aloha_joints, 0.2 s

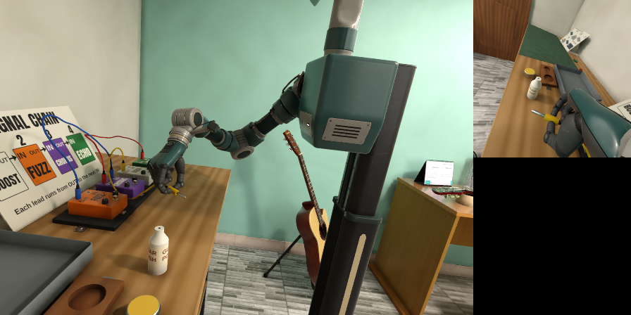R joints 39 23 -51 108 59 -72 3, 440 98 116, -17 15 -97, 48 88 6, 2, tips 18 34 106, 19 58 108, 6 45 63, -10 43 56, -22 42 51. Torso joints 750. Base. Camera 290 716 399, -1 -97 -26, -99 -2 12
[0.678, 0.396, -0.889, 1.891, 1.021, -1.256, 0.052, 0.02, 0.018, 0.034, 0.106, 0.019, 0.058, 0.108, 0.006, 0.045, 0.063, -0.010, 0.043, 0.056, -0.022, 0.042, 0.051, 0.750, 0.000, 0.000, 0.000]

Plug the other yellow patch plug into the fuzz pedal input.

[0.782, 0.402, -0.877, 1.867, 1.028, -1.274, -0.050, 0.00, 0.018, 0.040, 0.104, 0.020, 0.053, 0.105, 0.006, 0.045, 0.063, -0.011, 0.042, 0.056, -0.021, 0.041, 0.051, 0.750, 0.000, 0.000, 0.000]
